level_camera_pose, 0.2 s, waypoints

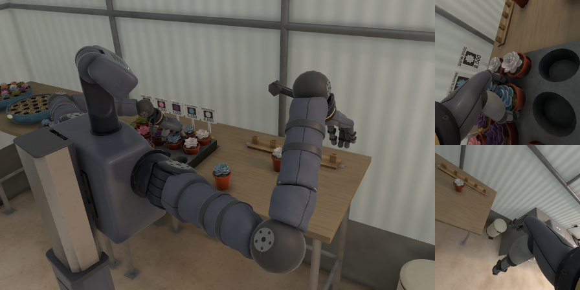R 231 486 808, 0 100 0, 69 0 72, 96, tips 15 -12 123, 21 106 124, 4 106 125, -13 107 122, -28 104 102. L -233 806 1479, -6 96 27, -97 0 -24, 62, tips 15 -7 124, 24 -83 126, 6 -85 125, -10 -43 56, -22 -42 51. Base. Camera 875, -3 49 87, 100 6 0
R558622452500600500569500572096t500500500i500500500m500500500r500500500l500500500 L442701620494596527403500476062t500500500i500500500m500500500r500500500l500500500 B500500500

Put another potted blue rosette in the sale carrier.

L442702620494596527403500476061t500501500i500499500m500499500 B499500500
